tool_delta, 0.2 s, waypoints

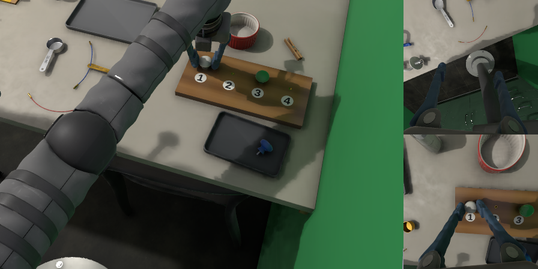R 11 669 562, 2 98 19, 99 0 -10, 30. L -406 512 405, 0 100 0, 64 0 -77, 124. Camera 710, 0 88 48, 100 0 0

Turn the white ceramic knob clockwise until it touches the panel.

R503511501499504504495 L500500500
